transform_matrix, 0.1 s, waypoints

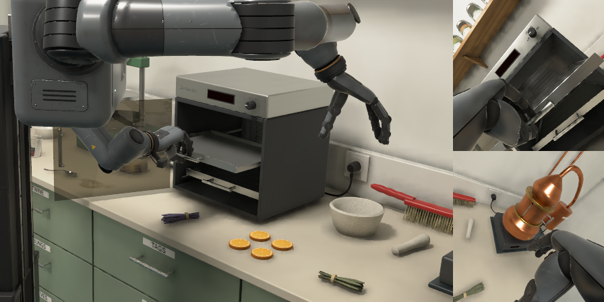R 603 52 370, 0 0 -100, 100 0 0, 96, tips 17 -13 122, 29 106 123, 6 107 125, -18 107 121. L 246 480 182, 34 59 -73, -51 -54 -67, 10, tips 17 -37 123, 25 -63 125, 6 -64 125, -14 -61 121. Camera 284 -1281 704, 4 96 -27, 100 -3 5
right matrix: -0.002 1.000 -0.001 0.603 1.000 0.002 0.000 0.052 0.000 -0.001 -1.000 0.370; gripper: 0.096; thumb: 0.017 -0.013 0.122; index: 0.029 0.106 0.123; middle: 0.006 0.107 0.125; ring: -0.018 0.107 0.121
left matrix: 0.791 -0.511 0.336 0.246 -0.599 -0.536 0.595 0.480 -0.124 -0.672 -0.730 0.182; gripper: 0.010; thumb: 0.017 -0.037 0.123; index: 0.025 -0.063 0.125; middle: 0.006 -0.064 0.125; ring: -0.014 -0.061 0.121

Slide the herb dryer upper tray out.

right matrix: -0.002 1.000 0.000 0.603 1.000 0.002 0.000 0.052 0.000 0.000 -1.000 0.370
left matrix: 0.787 -0.517 0.337 0.244 -0.605 -0.539 0.586 0.479 -0.122 -0.665 -0.737 0.183; gripper: 0.025; thumb: 0.017 -0.026 0.123; index: 0.026 -0.071 0.125; middle: 0.006 -0.073 0.125; ring: -0.014 -0.070 0.121
